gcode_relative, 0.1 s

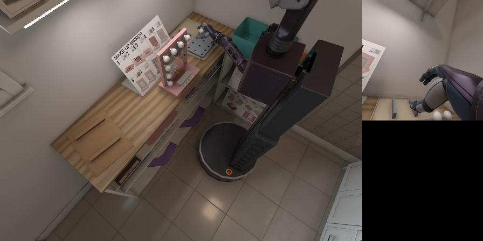R 522 -377 949, 82 4 -58, 51 -52 69, 46, tips 13 10 105, 20 69 105, 5 69 106, -8 34 56, -18 32 50. Base. Camera 74 592 1817, 24 -36 -90, -87 -50 -4

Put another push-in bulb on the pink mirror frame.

G91 G1 X6.5 Y-16.3 Z-7.0 A-0.3 B3.7 C-0.9 S46.3
